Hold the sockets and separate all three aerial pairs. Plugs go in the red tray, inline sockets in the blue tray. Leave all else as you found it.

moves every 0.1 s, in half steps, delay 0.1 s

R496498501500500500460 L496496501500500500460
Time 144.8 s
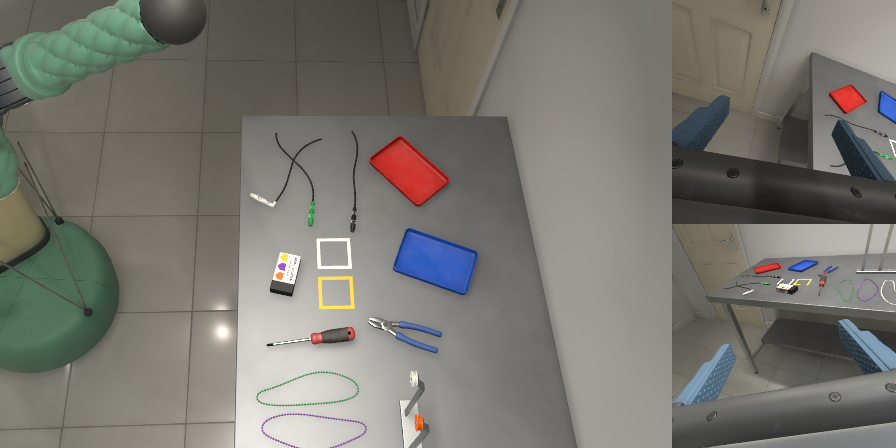C561 R360818347586524545548492413110e241906342 L466794589589546498505488401110e443722478

R503500505500498500460 L501500494500502500460
R515502513498496500460 L509506482500506500460
R536508527496494501460 L521516463502514500460
R557514541492490502460 L535528442504524499468
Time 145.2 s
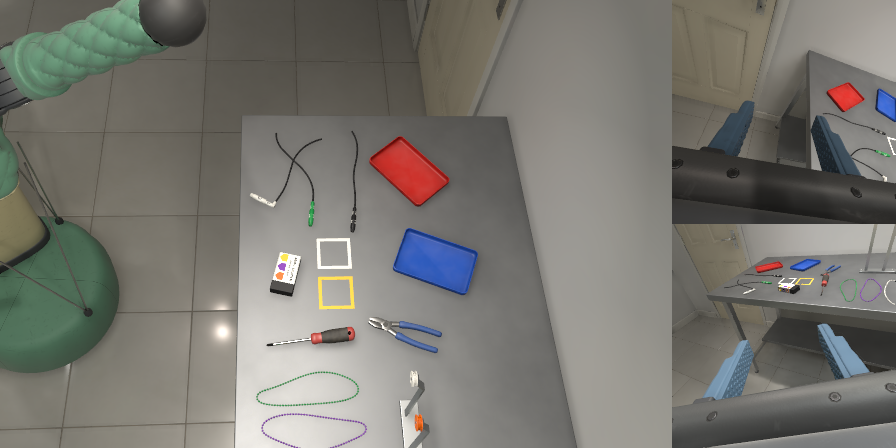C561 R363819349585524547550491414060e242906342 L468795586589546496502488401052e443722477

R574520552490486502500e568498503 L546536423504530499500
R581524559490484502500e578498505 L552542414504534499500
R582524563491484504500e578496505 L551542410504536499500e498518458
R584524565491484504500e581492506 L551544408504536501500e482490471
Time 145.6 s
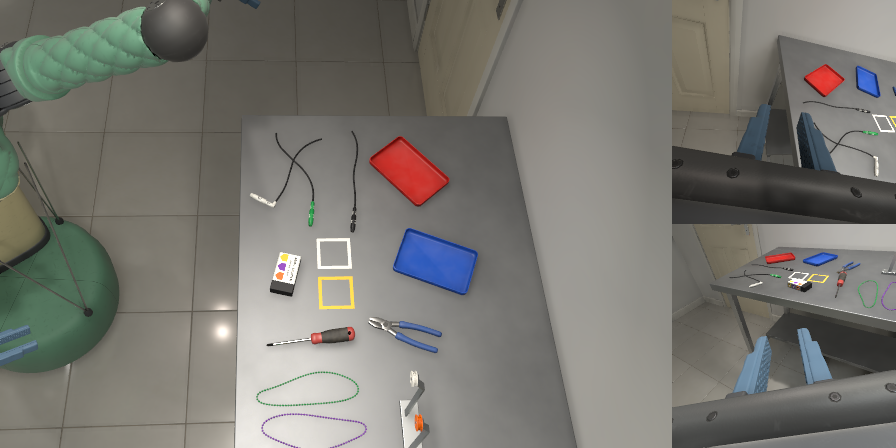C561 R379824360579529554559487420030e255906342 L479804570586546478479491403030e444725471

R584522563490484502500e581488508 L549542409504536501500e476474482
R584524565490482502500e582488510 L549540409504536499500e487494476
R586524562488484502500e584486510 L551542410504536499500e503522467
R588524562488484502500e584482512 L553546408504536501500e511534461
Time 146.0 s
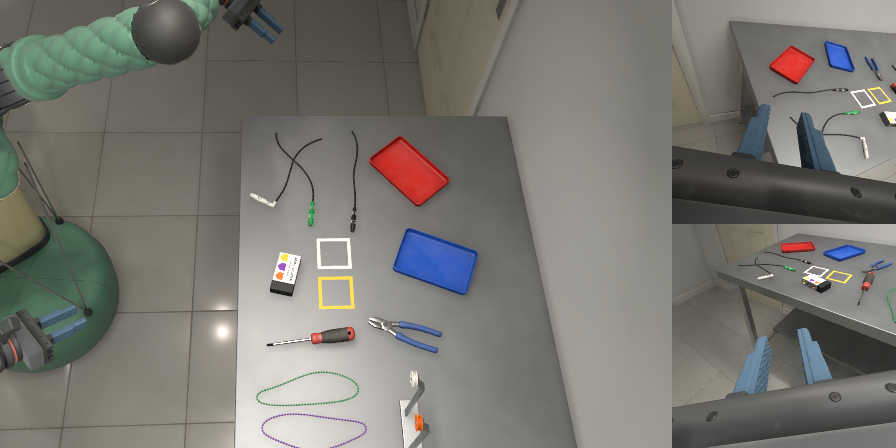C561 R398830374571535561569483430030e272904343 L490814550577547458455494411030e441723468

R586526560491484504500e582480514 L553546410504536501500e511536463
R584524563491484504500e583478516 L551542408504536499500
R584522563490484502500e583476518 L547542411504536499500
R584522563488484502500e584472522 L547542411504536501500
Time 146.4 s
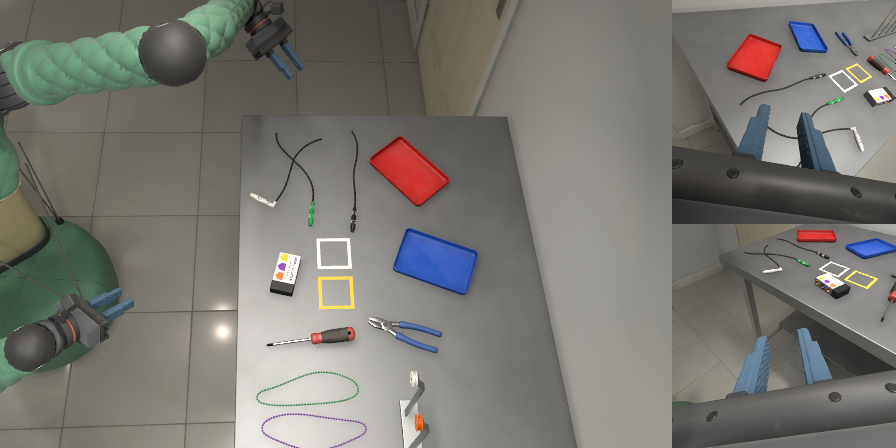C561 R418836387562542566577480440030e289900346 L502825530564549440433497426030e443730461

R586524560488484502500e584470524 L550544412504536501500e513538473
R586524560490484502500e582468524 L550544412504536499500e506510501
R584522561490484502500e583466526 L548544415504536499500e509514502
R584522565490484502500e586460532 L548540413504536499500e516536487
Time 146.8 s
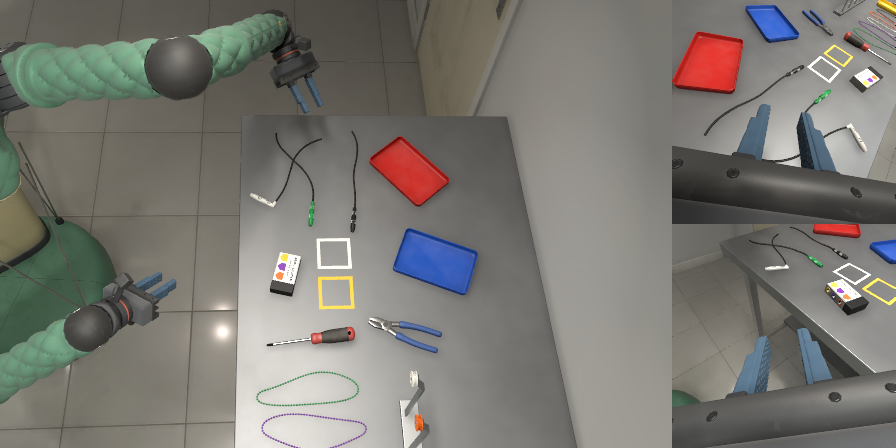C561 R437842400553548570585477452030e307894351 L514835511545551427416498446030e445735458

R586522560490484502500e584458534 L548542413504534499500e521554471
R588524560488484502500e585454538 L549544411506536499500e523560471
R583524559488484502500e584452540 L548544413506536501500
R579520558490486502500e582450543 L549542417504534501500
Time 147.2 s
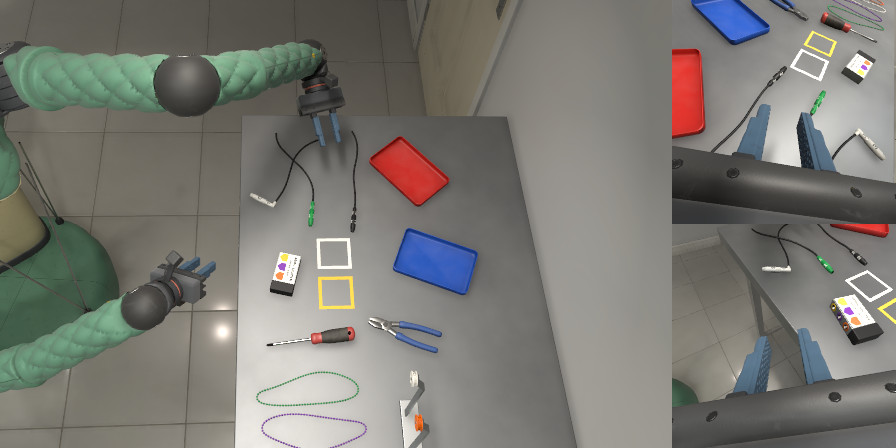C561 R456848413542555572591476465030e324885357 L525846492525554420404500471030e448742454

R567516550492488502500e569456539 L547542417504534499500
R550510537494490501500e554462534 L545542420504534499500
R529504521496494501500 L541540422504532499500
R510500508 L538538433502528500500
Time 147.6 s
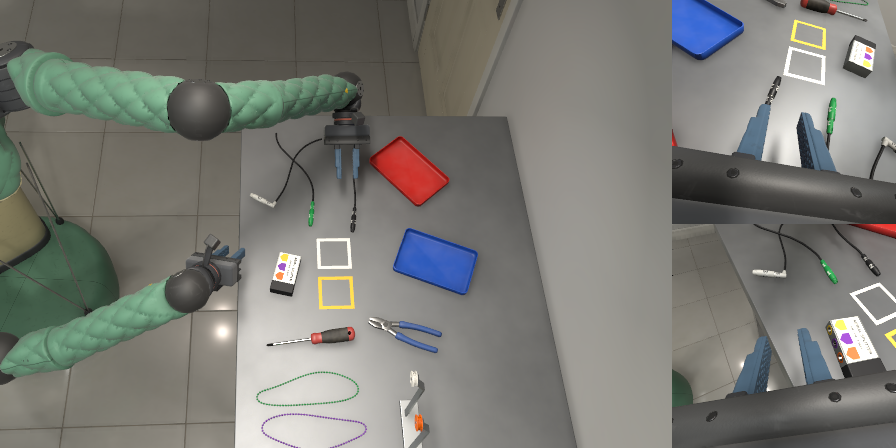C561 R469852423535559573594476475030e338876365 L536856474503557418400500496030e452754450

R500498502 L529532449502520498500
L516522470502512498500
L505510487
L500502498500502500500
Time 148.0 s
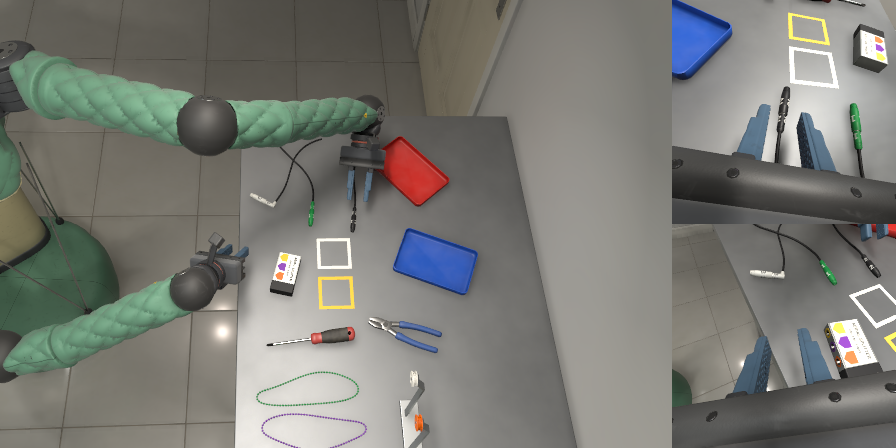C561 R470853424534560573594476475030e339875366 L541863465492558419400500510030e455764448

hold
hold
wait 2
L496494501
R494494501 L494492501
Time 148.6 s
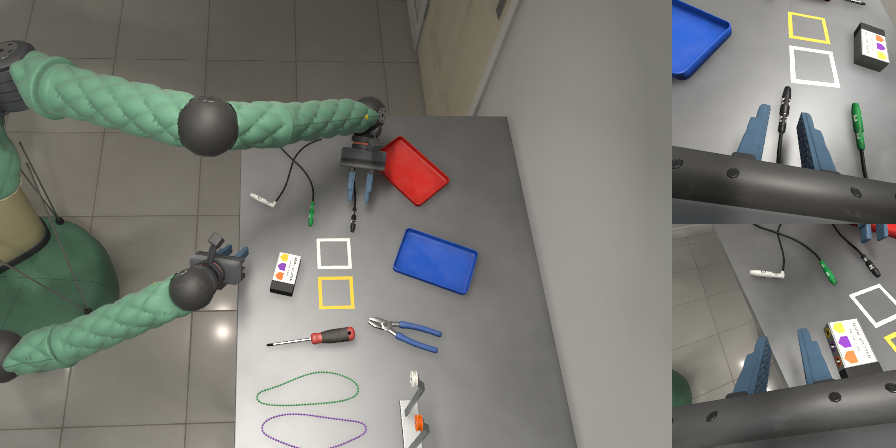C561 R470853423535560573594476475030e339875366 L542863465492558419401500510030e455765448

R494492501
hold
L498494500
hold
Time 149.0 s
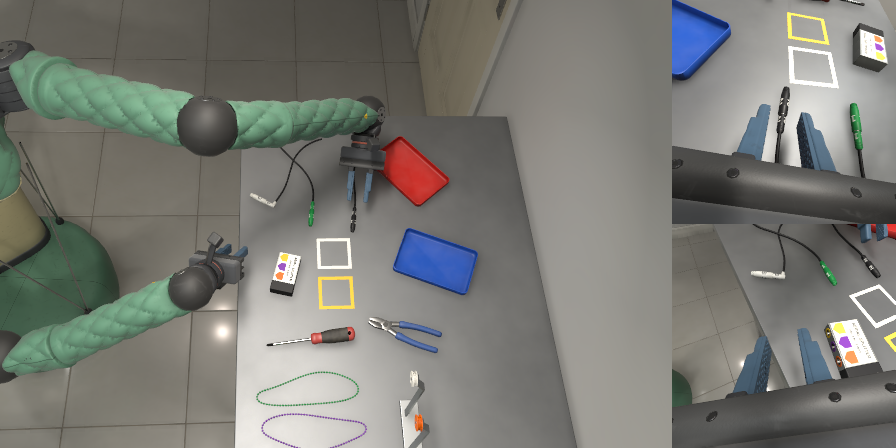C561 R470852424535560573594476475030e339875366 L541863465492558419401500510030e455764448

hold
L495502497
L494510493
L496522489
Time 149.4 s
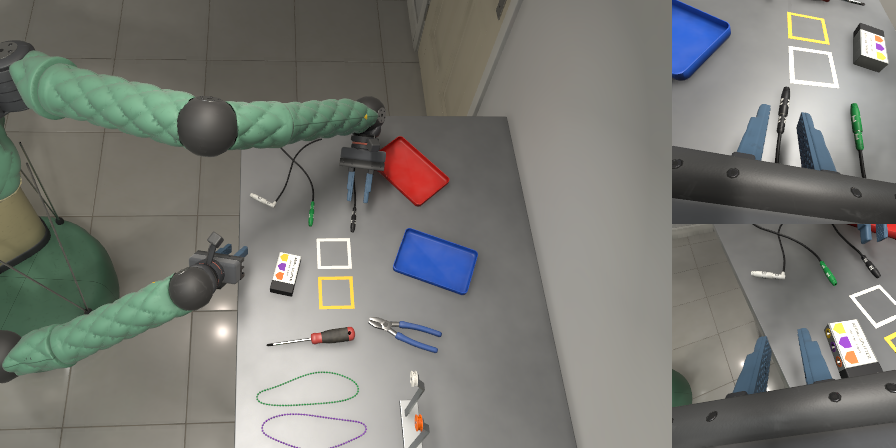C561 R470852424535560573594476475030e339875366 L541863464492558419401500510030e455765448

L495532487
L495532487
L494526491
L495514495
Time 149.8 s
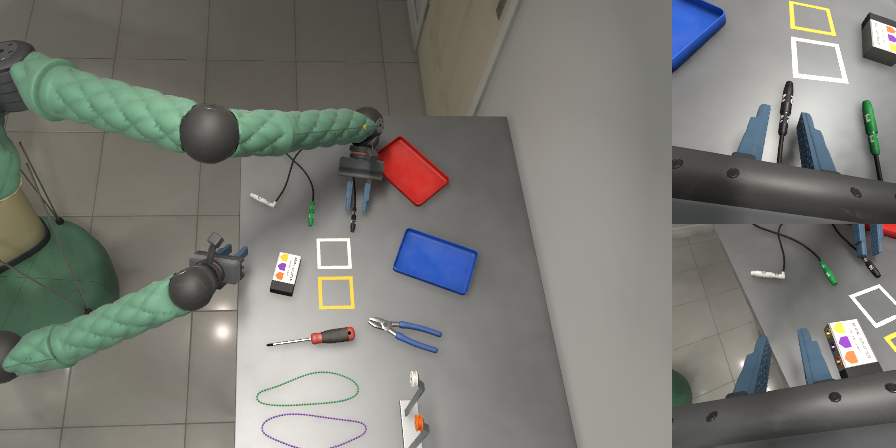C561 R470852424535560573594476475030e339875366 L541870461492558419401500510030e456769447

L496506499
hold
L496498503500500500470
hold
hold
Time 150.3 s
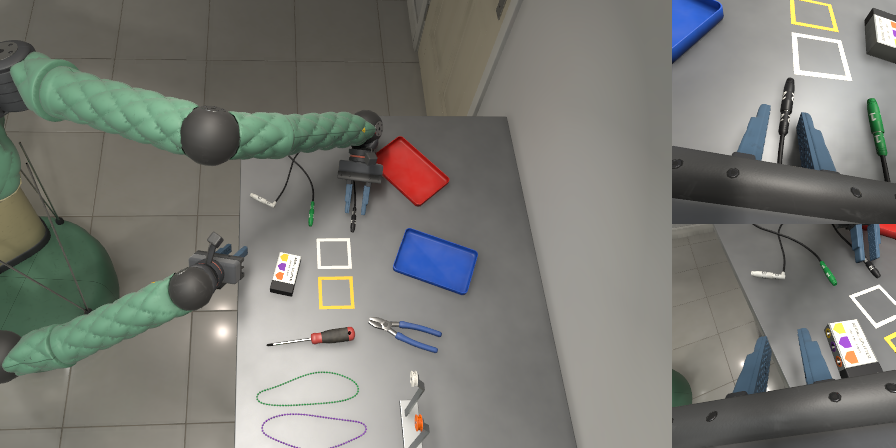C561 R470852424535560573594476475030e339875366 L541872461492558419401500510030e456770447

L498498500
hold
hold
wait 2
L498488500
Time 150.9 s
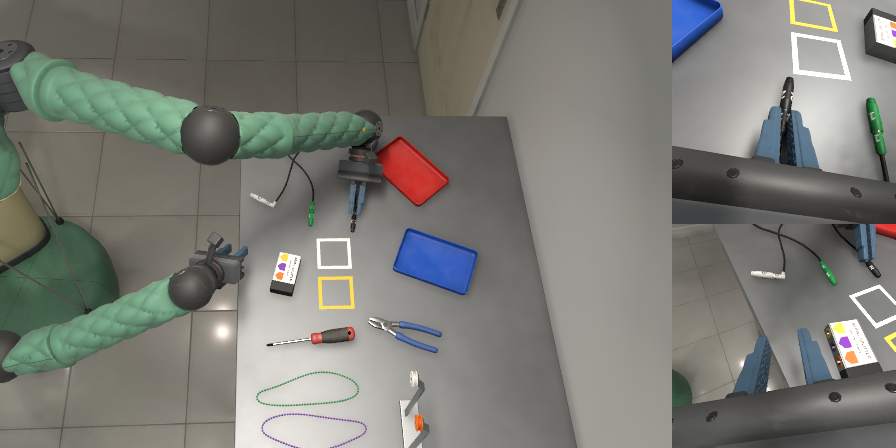C561 R470852424535560573594476475030e339875366 L540872461491558419401500510009e456770447

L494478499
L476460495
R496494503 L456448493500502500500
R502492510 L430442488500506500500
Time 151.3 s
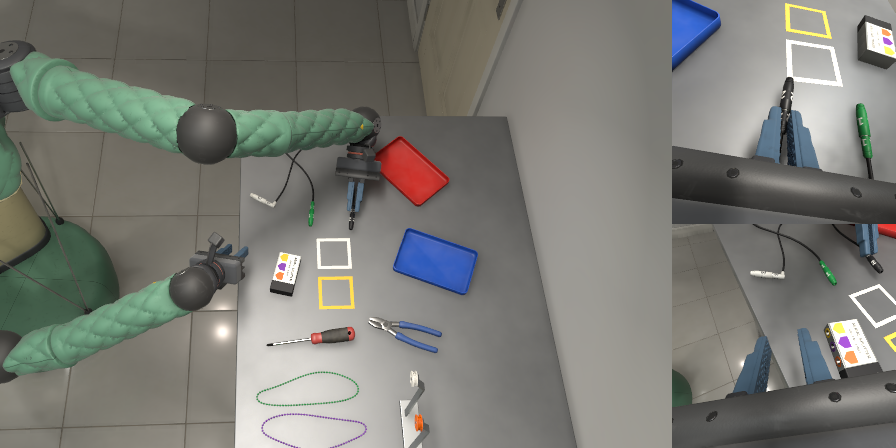C561 R470852424535560573594476475030e339875366 L538867461492558419401500510009e454767445

R510492518 L413446485500508500500
R520490531 L402454481500508500500
R528488539e534466516 L396466480500510500500e457468458
R532484547e536454507 L392478479500512500500e460448482
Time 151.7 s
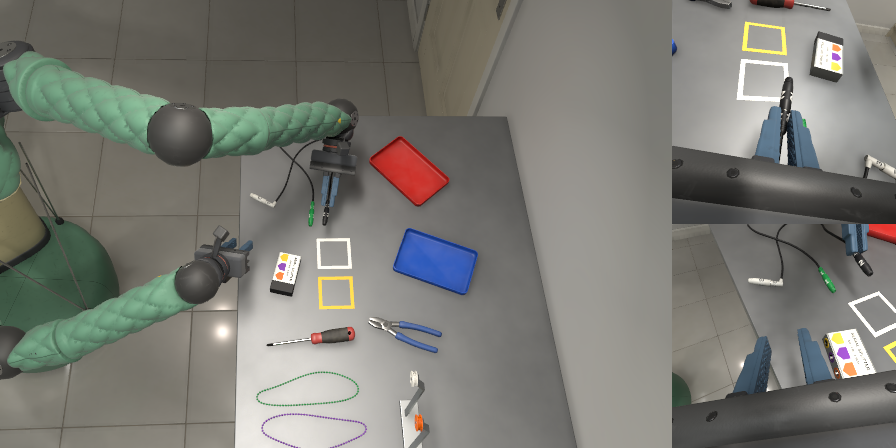C561 R474851428534559573594476475030e342873368 L520857457489558419401501514009e445756436

R534484546e535446501 L387484478500512502500e460448486
R532484547e533446503 L390486479500512502500e462468473
R529486541e533456514 L396486482500512500500
R520490529e526470515 L423490485500508500500
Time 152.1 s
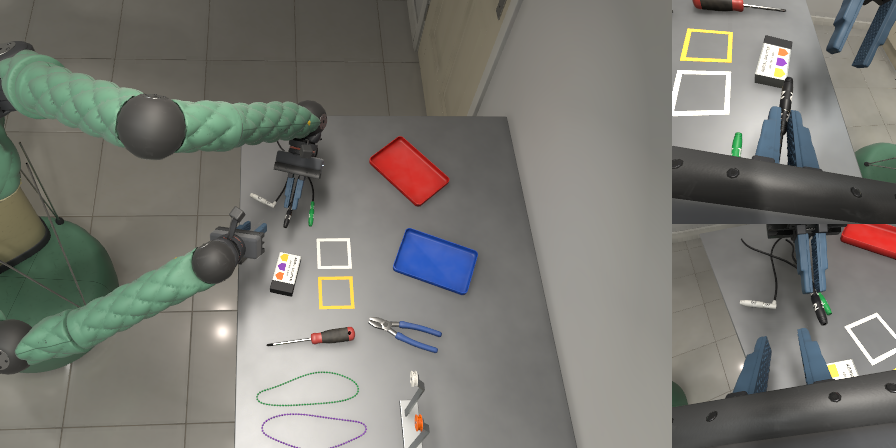C561 R481848438534560573594476475030e348863367 L497854453482558420402501522009e434743431

R514492520e520476510 L447494490500506502500
R506492511e514484507 L473496495
Re507492507 L489496498500502500500
R496496503 L496496499
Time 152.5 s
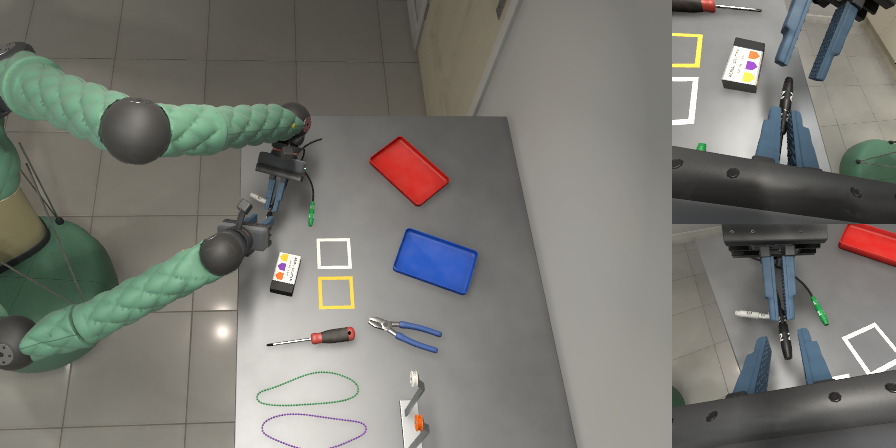C561 R484848442534560573594476475030e351858368 L488854451479558421403500525009e428741426

hold
hold
hold
R499500504
R502508512
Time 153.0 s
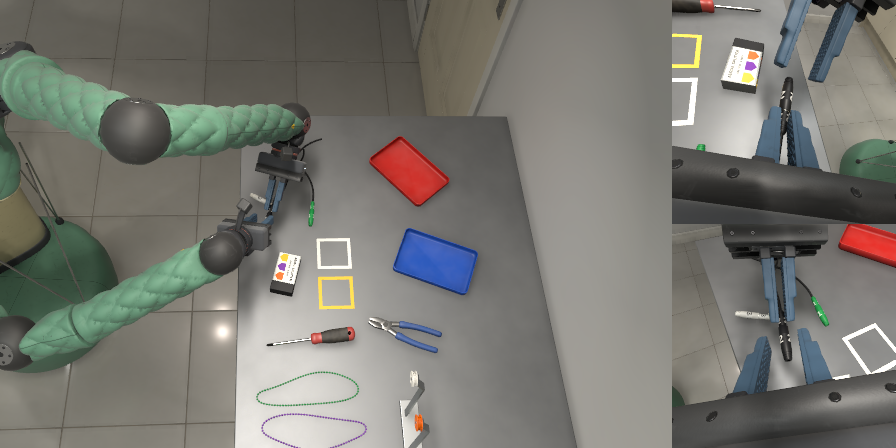C561 R484848442535560573594476475030e351858368 L488854451479558421403500526009e428741426

R506516519500498500500
R508520521
R507520517
R502516510502500500500
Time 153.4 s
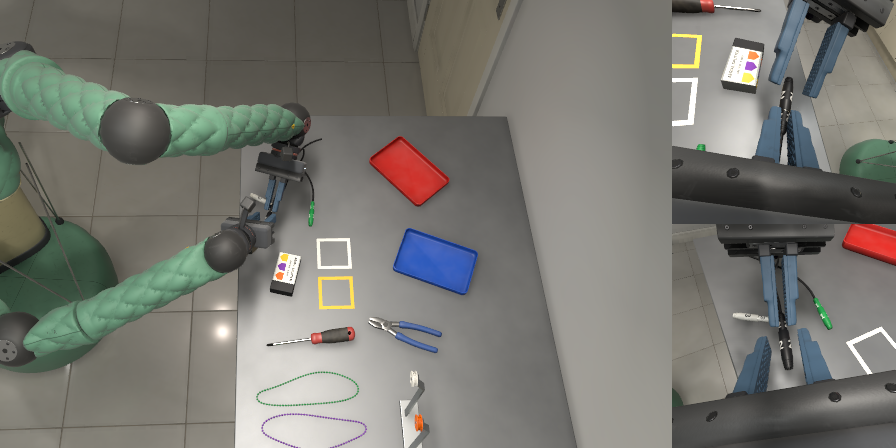C561 R486851445534560573594476476030e352859371 L488854451479558421403500526009e428741426

R499508504 L496496501
R496502501
R496498501
R498498500500500498470
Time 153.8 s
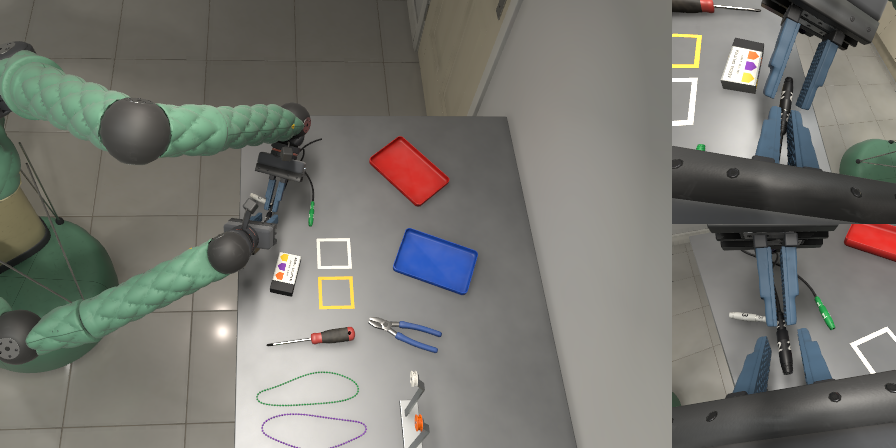C561 R487854446534559573594476476030e352860372 L488854451479558421403500526009e428741426

hold
hold
R496496501
hold
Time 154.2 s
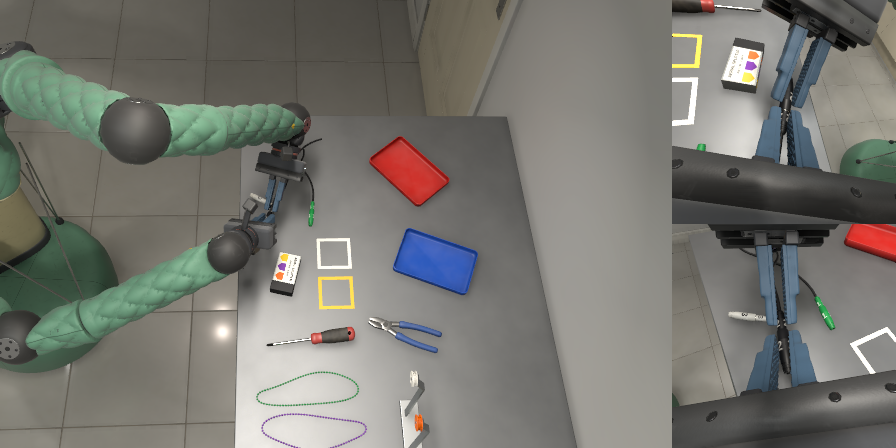C561 R487854446534559573594476476012e352860372 L488854451479558421403500525009e428741426

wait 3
L499496504
L500496510
L502496522
L506496531
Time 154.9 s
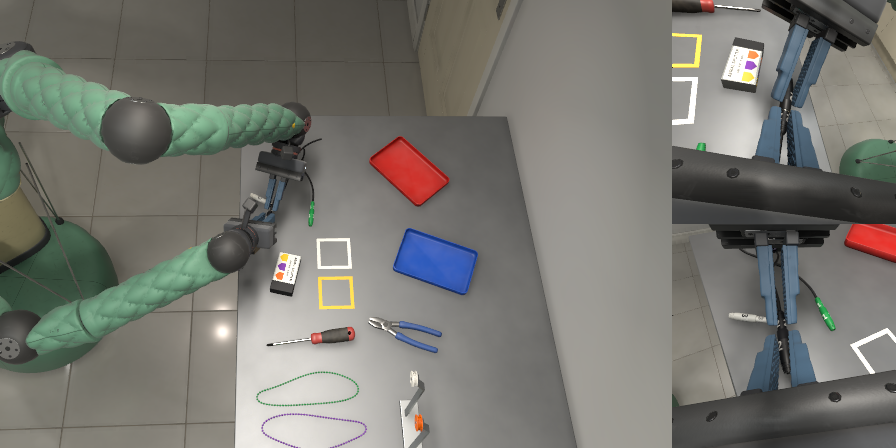C561 R487854447534558574594475476012e352860373 L488854452479558421403500526009e429741426

L508496541e531498541
L509494545e535482560
L509494543e531488551
R495494497 L504494530
